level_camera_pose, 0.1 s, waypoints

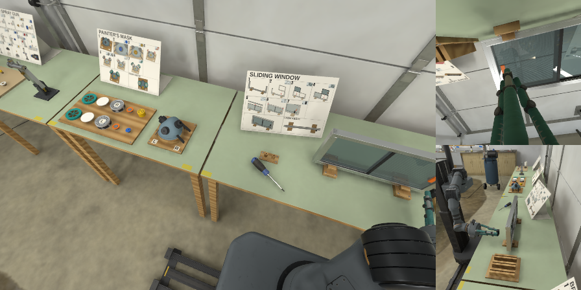R 797 759 290, 40 6 91, -80 50 32, 24. Base. Camera 880, 0 82 57, 100 0 0
R699690322540506591420550532024 B500500500

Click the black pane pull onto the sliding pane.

R706691331544505590422550536000
